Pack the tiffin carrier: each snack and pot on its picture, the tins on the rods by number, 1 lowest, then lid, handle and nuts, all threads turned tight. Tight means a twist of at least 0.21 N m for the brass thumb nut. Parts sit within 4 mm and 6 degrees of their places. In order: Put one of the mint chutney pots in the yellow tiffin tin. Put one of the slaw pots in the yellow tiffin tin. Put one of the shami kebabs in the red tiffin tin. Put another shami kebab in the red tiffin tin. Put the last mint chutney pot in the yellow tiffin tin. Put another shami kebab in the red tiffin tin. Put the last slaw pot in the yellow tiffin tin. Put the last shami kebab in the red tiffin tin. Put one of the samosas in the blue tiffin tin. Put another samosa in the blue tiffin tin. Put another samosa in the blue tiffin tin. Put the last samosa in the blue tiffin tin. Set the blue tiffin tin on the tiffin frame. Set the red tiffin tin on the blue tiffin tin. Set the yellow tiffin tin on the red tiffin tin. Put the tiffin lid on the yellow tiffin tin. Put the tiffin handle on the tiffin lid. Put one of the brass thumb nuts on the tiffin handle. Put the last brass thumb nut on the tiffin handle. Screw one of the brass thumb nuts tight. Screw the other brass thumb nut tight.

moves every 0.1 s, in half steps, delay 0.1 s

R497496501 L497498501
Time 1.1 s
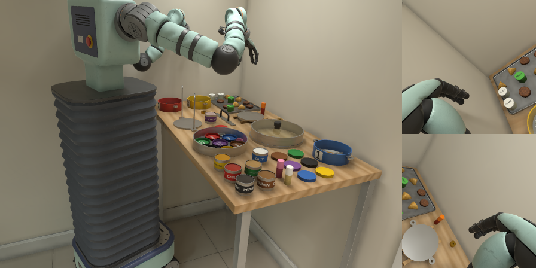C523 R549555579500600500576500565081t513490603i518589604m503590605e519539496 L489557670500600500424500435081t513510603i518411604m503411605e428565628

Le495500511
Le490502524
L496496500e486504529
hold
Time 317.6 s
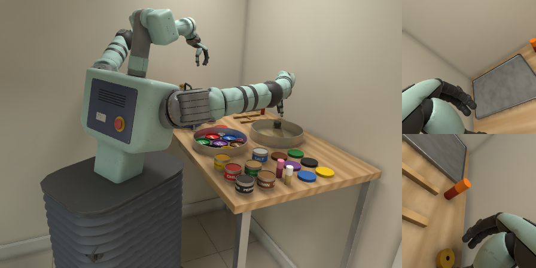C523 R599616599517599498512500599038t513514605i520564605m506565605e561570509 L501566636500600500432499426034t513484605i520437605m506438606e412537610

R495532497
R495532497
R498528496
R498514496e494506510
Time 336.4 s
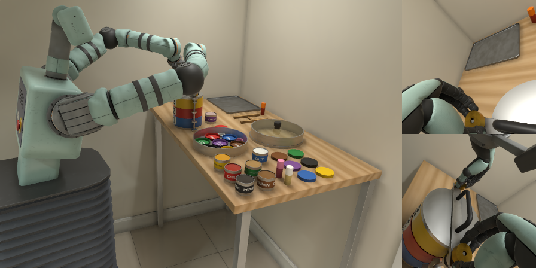C523 R495585562499600500517500599020t512523604i520556605m505556604e491549466 L480585599501600499466499406021t513477604i520444605m505443605e398535595

R498496499500526500500t504521493i499490497m500492497 L497496501500528500500t499494499i500502500
R498496499500546500500t503517495i499493498m500494498 L497498498501546498500
R497498501498570499500t503513497i499495499m500496499 L497498498501570498500t499495499i500500499m500504499
R497498501498584499500t502509498i499496499m501497499e459442538 L497498501501584498500t499496499m500503499
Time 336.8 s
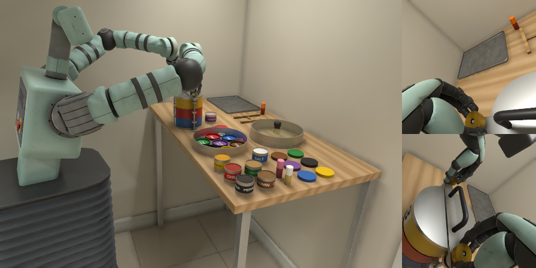C523 R495585562499600500538500593020t512523604i520556605m505556605e489544466 L480585599501600499447500415022t513478605i520444605m505443606e394537599

R497496501498588499500t502508498i500497499m501498499 L497498501499588497500e462540535
R498496499500590500500t502507498i500498499m500499499 L497498501500590500500i500501500
R498498499500590500500t502508498i500497499m500497499 L498496499501588498500t499491498i500502500m500505498
R498498499498590499500t503512497i499495499m500496499 L500496500499588497500t500487496i499504499m500507497
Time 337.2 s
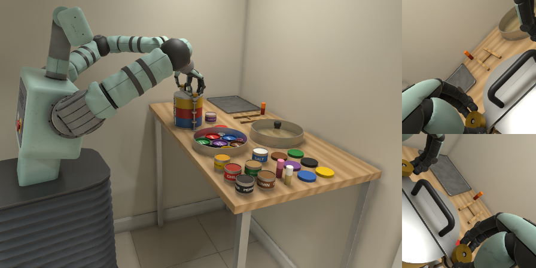C523 R495585562499600501587501550022t512522604i520557605m505557605e479532475 L480585599500600499406500466022t513478605i520443605m505443606e385545607

R498496499498590499500t503518495i499493498m500493498 L500498500501588498500
R498496499498590499500t504522493i499491498m499491497 L500498500501590498500t499487497
R501498498497588501500t504521493 L501496498500590500500t498487496i500505499m500508497
R499498497498568499500t504520494m500492498 L500498496498570499500t498485496i500507499m500509497
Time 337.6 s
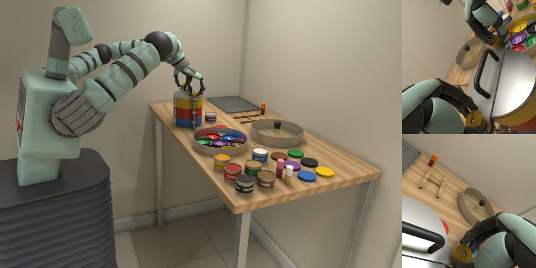C523 R495585563499600501599501483021t512522604i520556605m505556605e465530491 L480585599501600500405501533021t514477604i520443605m505443605e386555610

R498498496500532500500t504518495i498492498m500493498 L500498496498534499500t498485495
R498498496500508500500t504516495i498493498m500494498 Li499505499
Rt504514496i499494498m500495498 Lt497487496i499504499m499508497
Rt504511497i499495499m500496498 Lt497489497i499503499m499507498
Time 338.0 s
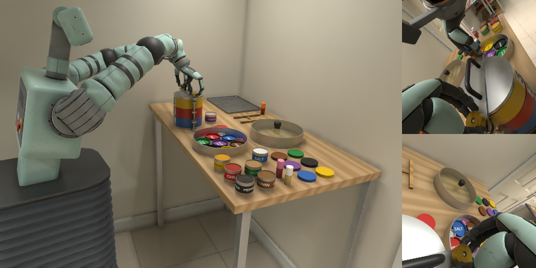C523 R495585563499600501589501454021t512523604i520556605m505556605e459535499 L480585599502600499420502561020t514477604i521444605m506443605e392558608

Rt502506499i500497500m500498500 Lt499494499i500501500m500503499
R500498496500496500500t499500500i500499500m500499500 L500496496500496500500t501500500i501500500m501500500
R499498497500490500500t500499500i500501500m500501500 L500498496500490500500t501501500i500499500m501499500
R499498497499480502500t500499500i500502500m500502500 L500498496499482502500t500501500i500498500m500498500
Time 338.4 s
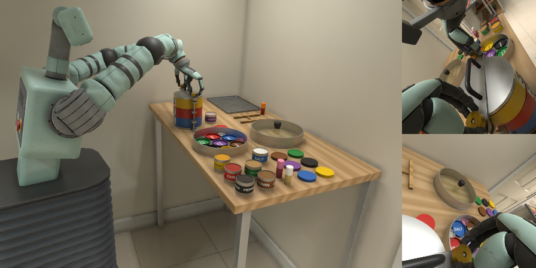C523 R495585563500600500589500454022t512522605i520557605m505556605e459535499 L480585599502600499420502560022t514478605i520444605m506443606e391558608

R500498496499458502500t500499500i500503500m500503500 L499496497501460503500t500501500i500497500m500498500
R500498496502432501500t500498500i500503500m500503500 L499496497501430503500t500502500i500497500m500497500
R499496494502414501500t501495500i500504500m500504500 L499496494499414502500t499504500i500496500m500496500e467460503
R499496494502408501500 L497494493498410499500
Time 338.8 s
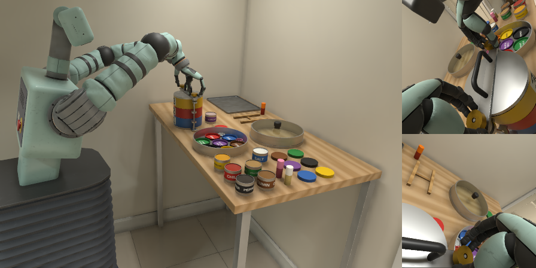C523 R495586563499600500599501485028t512519605i520559605m505559605e465530491 L480585600500600499405501531027t514480605i521441605m506441606e386555609

R498496496502408501500t501497500 L499496494498410499500
R499498497502406501500t501500500m500501500e563530433 L499498497497408501500i499499500
R501498498502406501500t500501500 L501496498496406502500
R499498497502408501500 L499496497499406502500
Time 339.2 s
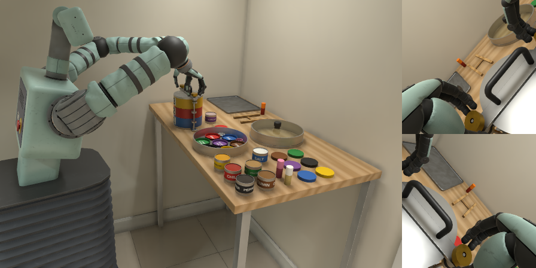C523 R495585563499600500585501553034t513515605i520562605m505562605e480533475 L480585599501600498407501463033t513484605i520438605m506437606e384545607

R500498496502408501500 L499496497499408502500
R500498496502408501500 L499496497499408502500
R499498497503428499500 L499496497499428502500
R501498498503466499500 L498496496502466501500
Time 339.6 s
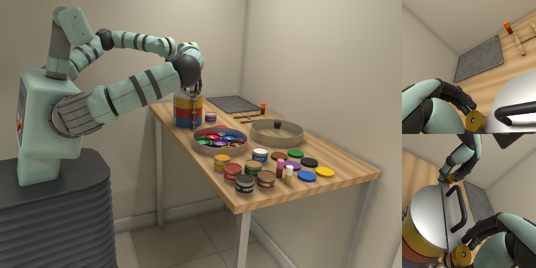C523 R495585562500600499530501595034t513516605i520562605m505562605e490545466 L480585599502600497454499411034t513484605i520438605m506437606e394536598

hold
hold
hold
hold
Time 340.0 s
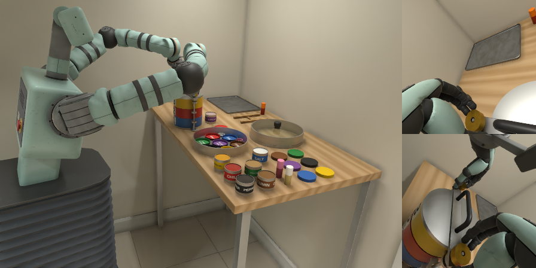C523 R495585563500600501516499599034t513516605i520562605m505562605e491548466 L480585599502600499467499405034t513484605i520438605m506437606e397534595

hold
R499498497
R498498496
hold
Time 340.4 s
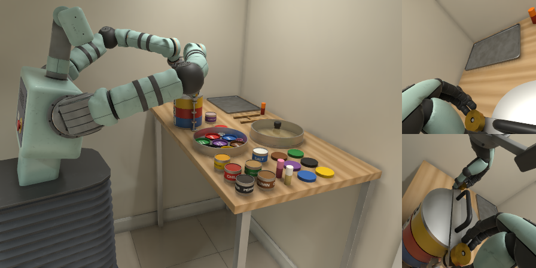C523 R496585562500600501516499599034t513516605i520562605m505562605e491548466 L480585599502600499467499406034t513484605i520438605m506437606e398534595

hold
hold
R497498501t500506500i500495500m500495500 L500496500501498503500t499494499i500504500m499506499
L500496500502500504500
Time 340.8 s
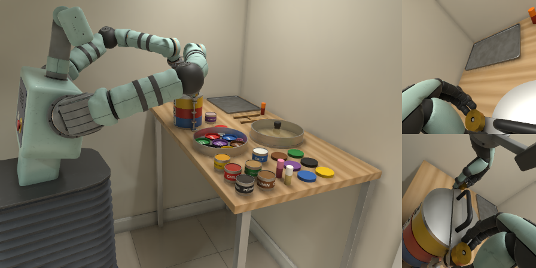C523 R495585562500600501516499599033t513516605i520562605m505562605e491548465 L480585599502600499467499405033t513484605i520438605m506437606e398534595

R497496498t500506500i500495500m500495500 Lt500494500i500504501m500506500
R497496498500502500500t500505499m500498499 L498498499502502501500t500499500i500502500m500501500
R497496498500504500500t501514496i499494498m500495498 L498498499500504500500t501488497i500505499m500505498
R498496499500510500500t502518494i499492497m500493497 L498498499500510500500t502480493i499508497m499509496
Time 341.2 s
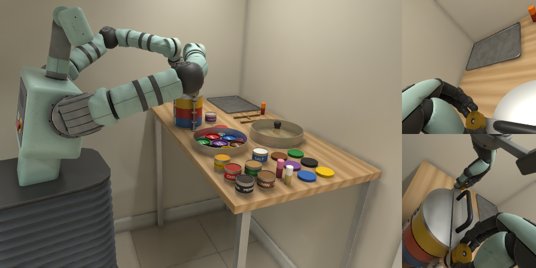C523 R495586562500600500517500599023t512521605i520558606m505557605e491548466 L480585599500600500466500406024t513479605i520442605m505442605e399534594

R498496499500520500500t502515495i499493498m500494498 L498496499500520500500t502483495m500508497
R497496501500534500500t502517495i499491498m500492498 L498496499500534500500t502482494i499507498m500509497
R497496501500558500500t502519494i499490497m500491497 L498496499500558500500t501481493i499508498m500510496
R497496501500580500500t503521493i499489497 L498496499500580500500t501478492i499509498m500511496e457534542
